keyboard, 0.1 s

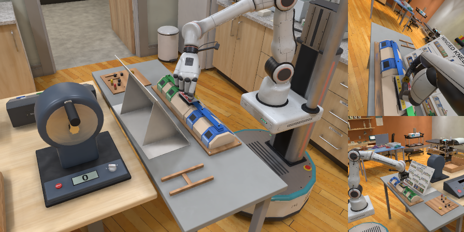R 92 725 1151, 1 100 -3, -19 -3 -98, 10, tips 24 44 154, 25 86 156, 9 63 90, -14 60 80, -31 59 72. Base. Camera 825, 1 59 81, 100 -2 0

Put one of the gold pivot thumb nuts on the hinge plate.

> x10
